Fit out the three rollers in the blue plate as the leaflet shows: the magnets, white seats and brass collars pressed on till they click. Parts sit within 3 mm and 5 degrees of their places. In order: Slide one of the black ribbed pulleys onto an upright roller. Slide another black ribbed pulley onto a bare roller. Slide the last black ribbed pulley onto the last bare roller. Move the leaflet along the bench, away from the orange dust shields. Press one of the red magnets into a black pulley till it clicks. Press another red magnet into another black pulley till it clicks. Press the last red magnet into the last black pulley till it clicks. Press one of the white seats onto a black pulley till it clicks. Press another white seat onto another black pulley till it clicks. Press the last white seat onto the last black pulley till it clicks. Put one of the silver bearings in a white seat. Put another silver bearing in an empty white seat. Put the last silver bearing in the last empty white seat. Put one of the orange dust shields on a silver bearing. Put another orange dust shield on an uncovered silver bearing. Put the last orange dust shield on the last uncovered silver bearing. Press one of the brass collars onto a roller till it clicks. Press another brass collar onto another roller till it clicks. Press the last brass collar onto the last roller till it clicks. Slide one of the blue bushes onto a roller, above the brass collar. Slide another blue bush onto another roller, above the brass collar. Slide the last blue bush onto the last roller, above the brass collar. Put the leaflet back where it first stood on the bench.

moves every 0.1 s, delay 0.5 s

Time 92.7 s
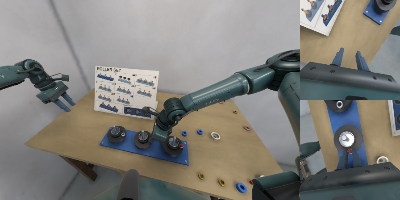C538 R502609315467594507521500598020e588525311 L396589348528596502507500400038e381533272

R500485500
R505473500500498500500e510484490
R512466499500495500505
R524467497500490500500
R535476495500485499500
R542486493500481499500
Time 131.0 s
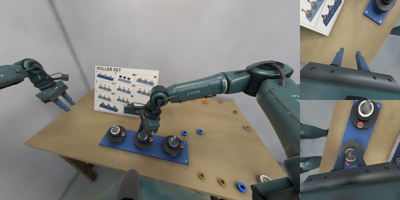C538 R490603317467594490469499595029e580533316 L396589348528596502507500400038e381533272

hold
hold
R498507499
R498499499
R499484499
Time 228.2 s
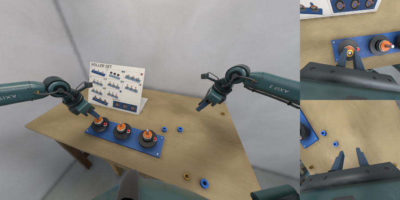C538 R565590347472594520559500581038e625542277 L430597341521594526578500438020e378529266

L500504500
L500502500500500500511
hold
hold
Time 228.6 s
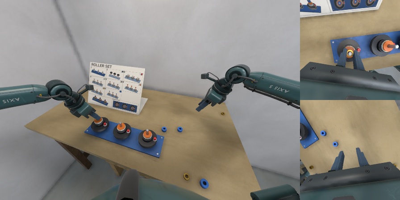C538 R565590347472594520559500581038e625542277 L430601341521594526578500438020e378530266

hold
L501499500
L501495502
L502490503
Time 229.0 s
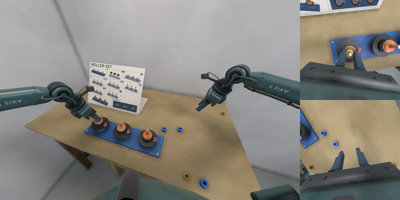C538 R565590347472594520559500581038e625542277 L430602341521594526578500438031e378530267

L502491504
L503495503
hold
hold
hold
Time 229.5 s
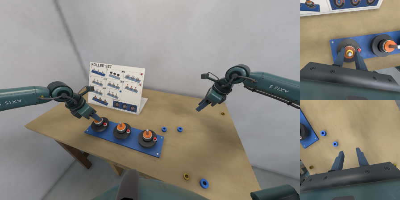C538 R565590347472594520559500581038e625542277 L431600341521594526578500438031e378530267

L500500500500500500485
hold
hold
hold
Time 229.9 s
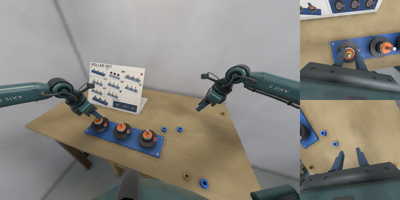C538 R565590347472594520559500581038e625542277 L432598342521594526578500438031e379529268

L500501500
L500502500
L500503500
L500504500
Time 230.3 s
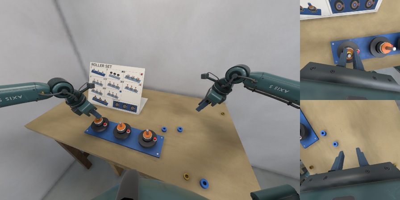C538 R565590347472594520559500581038e625542277 L432598342521594526578500438016e379529268

hold
hold
L499501500
hold
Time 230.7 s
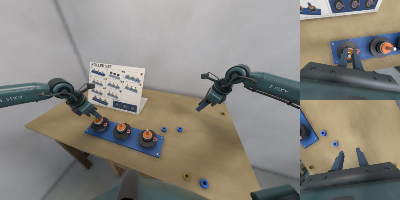C538 R565590347472594520559500581038e625542277 L432599342521594526578500438016e379529268

L500502500
L500504500
L500506500
L500508501500500500500
L500510501
L501512501
L501513501
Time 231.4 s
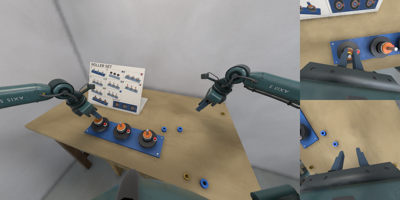C538 R565590347472594520559500581038e625542277 L432599342521594527578500438016e379530268

hold
L500513501
hold
hold
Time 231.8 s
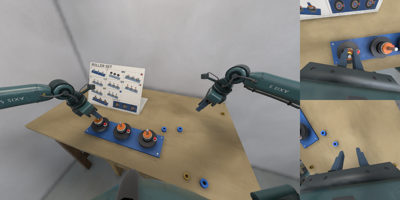C538 R565589347472594520559500581038e625542277 L431600343521594527578500438016e378530268

R502496503 L500507501
R507491504 L500499501
R519489508 L497486501e499492496
R532491512500501500500 L491472501501500500540e497488491
R543494515 L476467499501500500540e491490482
R547498517500501500500 L460471499500500500540
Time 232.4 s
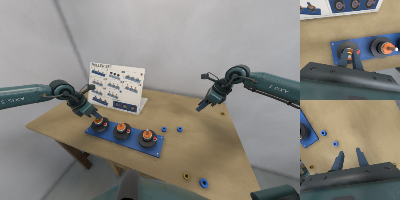C538 R565589347472594520559500581038e625542277 L431600343521594527579500438016e378530269

R549502518 L451482496499500499540
R550506519 L447489496500500500540
R549509518500501499500 L445493496500500500540
R548513518e497499506 L444495496500500500540
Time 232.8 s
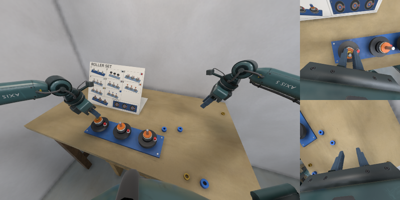C538 R575585351472594520559500580038e626541275 L429592342521594527579501438023e377526264

R546520517501501500500 L445498495500500500540
R544526516501501500500 L447500496500500501538
R538533514 L452503496
R531537512500501499500 L457503497
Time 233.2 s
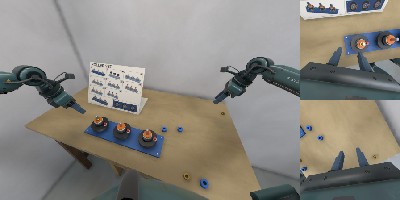C538 R596586358472594520560501580038e626542275 L409585341521594527578500438059e372529255

R522539508 L466506498
R515537506 L475509498
R508532503 L485509499
R504526502 L492508499
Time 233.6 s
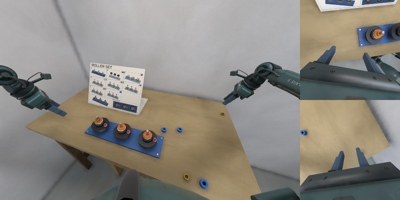C538 R614596365472594521561501579038e623544280 L386586339521594527578500438095e369532249

R501518501 L498504500
R500512500 L500502500
R500506500
hold
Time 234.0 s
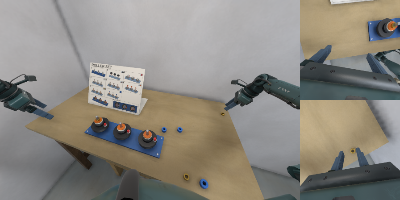C538 R623611368472594520561501579038e620549285 L373588338521594527578500438110e369534249

R500500500
hold
R500500500500501500500
R500502500
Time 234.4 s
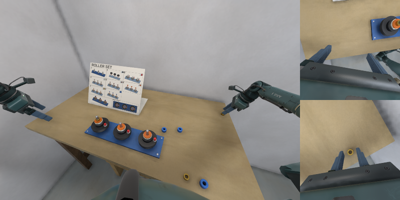C538 R624618368473594520561501579038e619552286 L372590338521594527578500438110e369534249

R500505500
R499507500
R499508500
R500507500
R500506500
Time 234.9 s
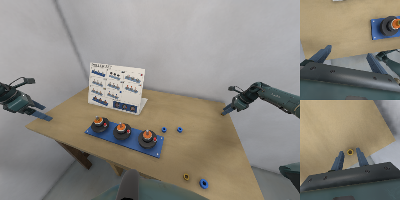C538 R623619368473594521562500579038e619552286 L372590338521594527578500438110e369534249

R500504500
R500503500
hold
hold
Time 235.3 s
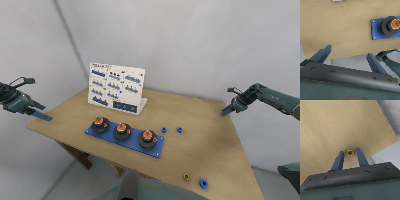C538 R623622368473594521562500578038e619553286 L372590338521594527578500438110e369534249

R500500500500500500462
hold
hold
hold
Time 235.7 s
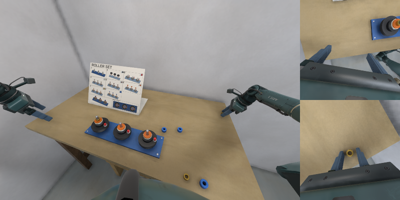C538 R623623368473594521562500579038e618553287 L372590338521594527578500438110e369534249

hold
hold
hold
hold
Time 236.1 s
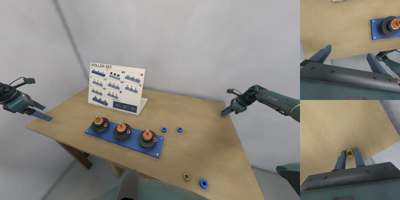C538 R623623368473594521562500579021e618553287 L372590338521594527578500438110e369534249

R499494500
R498486499501499500500
R493474498501498500500
R486465496500496500500
R473462494500492500500
R463464491500489500500e508485491
R455470488500487500500 Le501497500
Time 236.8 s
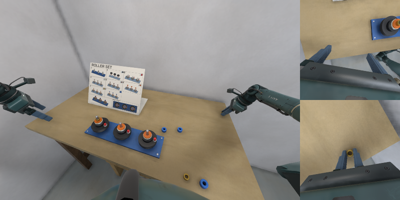C538 R623620368473594521562500579020e619552286 L372590338521594527578500438110e369534249

R451476487499486500500
R448481487499485501500
R447484487499485501500
R446486486500485501500
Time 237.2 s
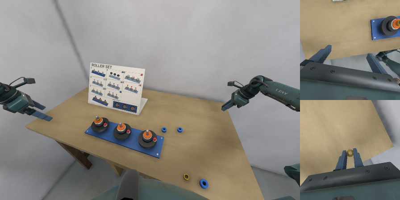C538 R613606365471594519553499585020e623546281 L372590338521594527578500438110e369534249

R446489486500485500500
R446491486500484500500e494496512
R446492486500484500500e490496515
R446493486500485501500e489497518
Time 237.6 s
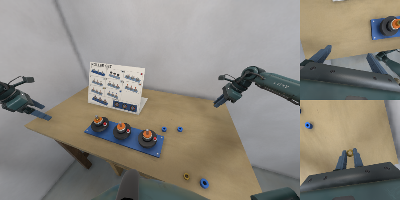C538 R592596360468594512535500594020e623543280 L372589338521594527578500438110e369532249

R445494486499485501500e486498520
R446495486499485501500
R445495486500484500500
R445497486500484500500
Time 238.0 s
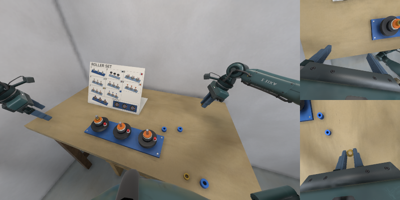C538 R570592355467594505513499599020e621542285 L372589338521594527578500438110e369532249

R446497486500485500500
R446498486500485501500
R446498486500485501500e469497525 Le500501500
R446498486500485501500
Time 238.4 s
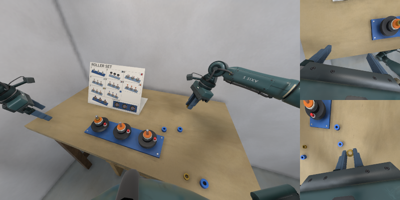C538 R547590349466594497491500600020e614542294 L372589338521594527578500438110e369532249

R447498486500485500500
R446499486500485500500
R446500486500485500500
R446501486500485501500
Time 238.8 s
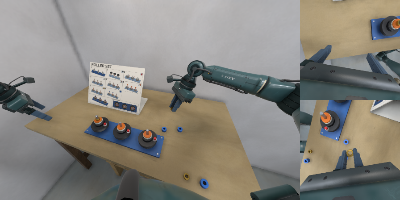C538 R521589343468594489467500594020e602541305 L372589338521594527578500438110e369532249

R447501486500485501500
R448502486500485501500
R449503487501486500500e449499509
R454504488501487500500e453499505
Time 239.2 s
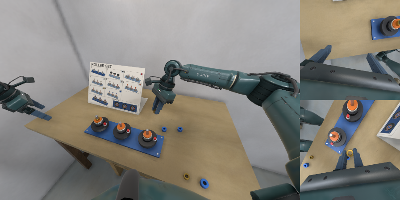C538 R502589338471594482449500586020e584541315 L372589338521594527578500438110e369532249

R460504490501489500500e458500502
R469506492500491501500e467501500
R477507494500493501500e474502499
R487507497e486503499
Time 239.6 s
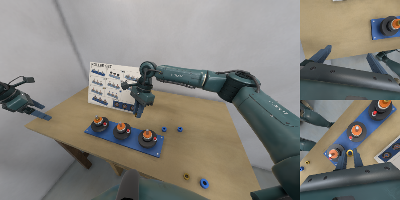C538 R480590333475594476432500573020e563542320 L372589338521594527578500438110e369532249

R494507498500499500500e495504499
Re498502500
hold
hold
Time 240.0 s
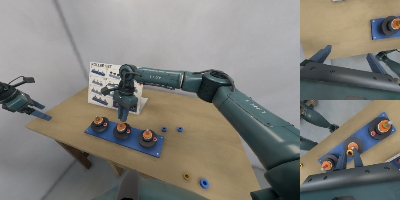C538 R466592329478594473422500563020e549542320 L372589338521594527578500438110e369532249

R500500500
hold
R500501501
R501501502
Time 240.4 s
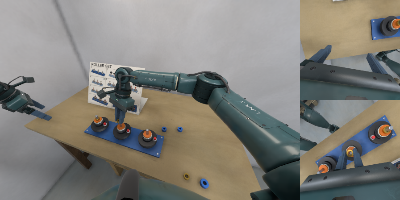C538 R464593329478594473422500562020e547543320 L372589338521594527578500438110e369532249

R501502502
R500502501
R500503501
R500504500
R500506500
R500506500
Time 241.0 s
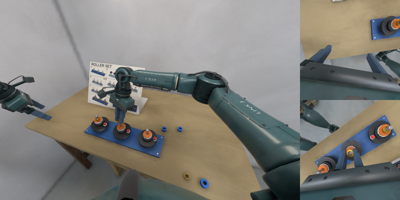C538 R465594329478594473422500562020e547543320 L372588338521594527578500438110e369532249

R500507500
R500508500
R500508500
R500508500
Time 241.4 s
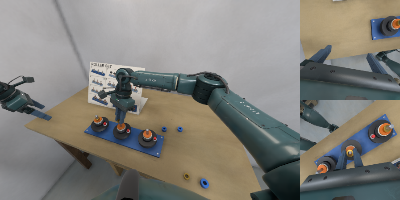C538 R465595330478594473422500562020e547544320 L372589338521594527578500438110e369532249

R500507500
R500506500
R500504500
R500503500500500500510
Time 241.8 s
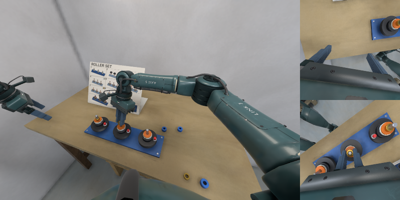C538 R465598329478594473422500562019e547546320 L372589338521594527578500438110e369532249

hold
hold
hold
R500499500
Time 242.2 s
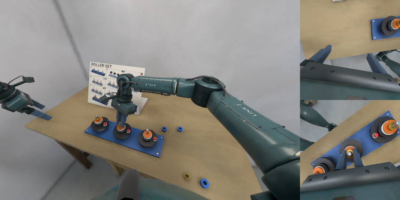C538 R465601329478594473422500562019e547547320 L372589338521594527578500438110e369532249

R499495499
R498491497
R497491496
R498495497
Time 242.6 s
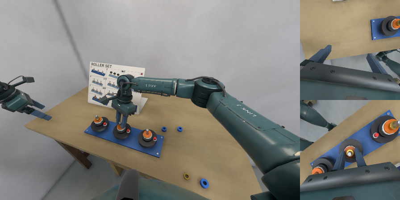C538 R465601329478594473422500562029e547547320 L372589338521594527578500438110e369532249

R499498499
hold
R499500500500500500486
hold
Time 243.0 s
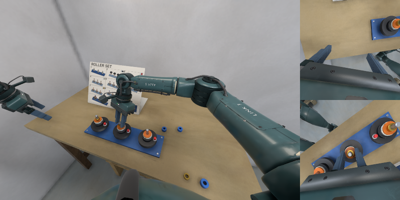C538 R464599329478594473422500562029e546546320 L372588338521594527578500438110e369532249

R500500500
hold
hold
R500501500
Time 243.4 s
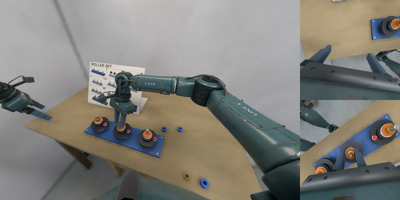C538 R464598328478594473422500562024e546545320 L372589338521594527578500438110e369532249

R500503500
R500504500
R500504500
hold
hold
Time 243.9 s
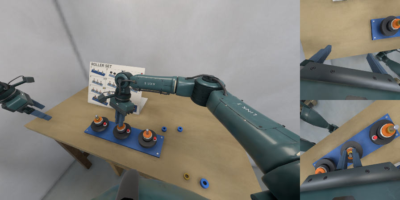C538 R464598328478594473422500562015e546546320 L372589338521594527578500438110e369532249

R500504500
R500506499
R499508499
R499510499
R499512499
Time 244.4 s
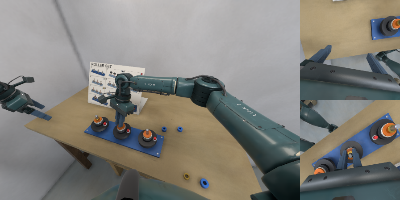C538 R463599328478594473422500562015e546546320 L372588338521594527578500438110e369532249

R499513498
R499514498
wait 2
R499507498
R499500498
R500487497500499500500
R503476495500498500522
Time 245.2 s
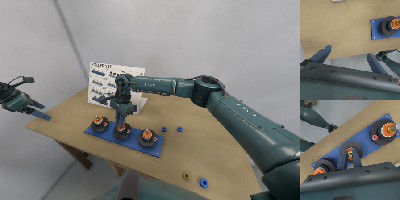C538 R463600329478594473422499562015e546546320 L372588338521594527578500438110e369532249

R515478490500495501500
R528491483499491501500
R540498476498486501500
R546500471498484500500
R548500469499483500500
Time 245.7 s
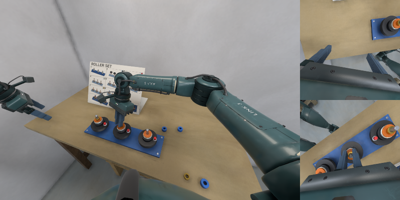C538 R464593327479594473421500561023e547544320 L372588338521594527578500438110e369532249

R549501468498483500500
R550502468498483501500
R550504469498483500500
R549506469498483500500e537502488
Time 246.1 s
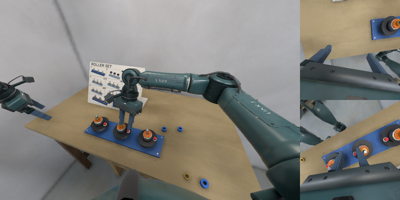C538 R481592316484593468410500545037e561544320 L372588338521594527578500438110e369532249

R549508468498482500500e536501486
R549511468498483500500
R548514469498483499500
R546518471498484499500
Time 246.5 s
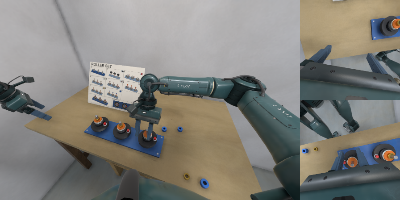C538 R499593305490593464403499525037e578546317 L372588338521594527578500438110e369532249

R543523473498485499500
R536528477498488499500
R528530482499490500500
R518529489499494500500
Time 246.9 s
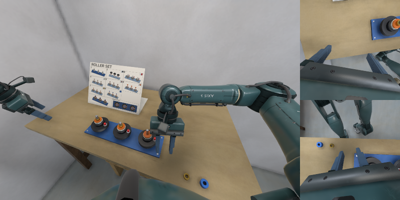C538 R519598291499592460400499501037e594548310 L372589338521594527578500438110e369532249

R510526494500496499500
R504519498
R501512499
R500506500
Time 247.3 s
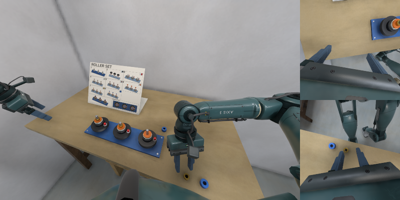C538 R534609282507591459402500483037e604553302 L372589338521594527578500438110e369532249

R500503500
hold
hold
R501500502
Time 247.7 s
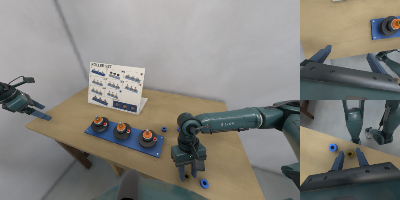C538 R537617280509591459402500479037e605556300 L372589338521594527578500438110e369532249

R502502503
R502504503
R501505503
R500506502
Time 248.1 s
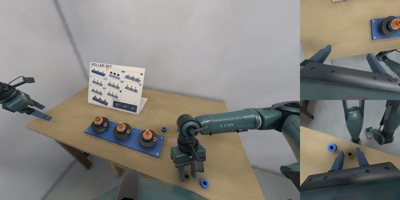C538 R537618280509591459402500479037e605557300 L372589338521594527578500438110e369532249

R500506501
R500505500
R500504500
R500504500
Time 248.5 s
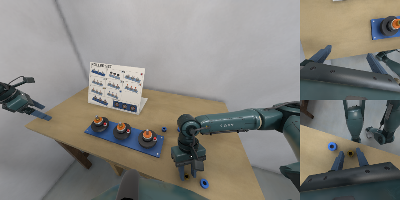C538 R537619281509591459402500479037e606557300 L372589338521594527578500438110e369532249

hold
hold
R500500500500500501462
hold
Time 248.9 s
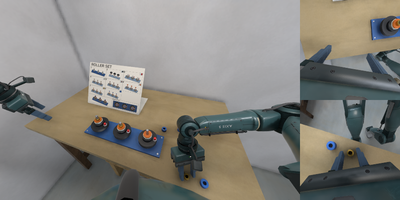C538 R537621281509591459402500479037e605558300 L372589338521594527578500438110e369532249

hold
hold
hold
hold
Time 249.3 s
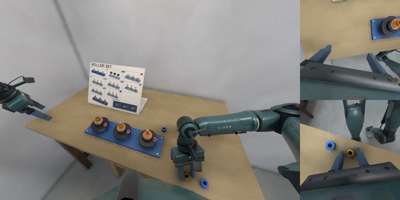C538 R537622281508591459402500479032e606558300 L372589338521594527578500438110e369532249

hold
hold
R500494500e499494502
R499486500
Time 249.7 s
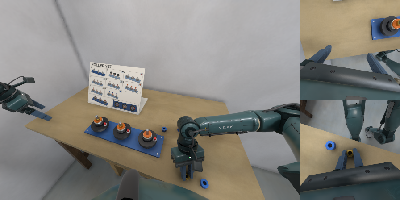C538 R537622281508591459402500479020e606558299 L372589338521594527578500438110e369532249

R498472502500501500500
R495461504499502500500
R489454510499504500500
R482453516499506500500
R474457524500510500500
R467465530500513500500e475481519
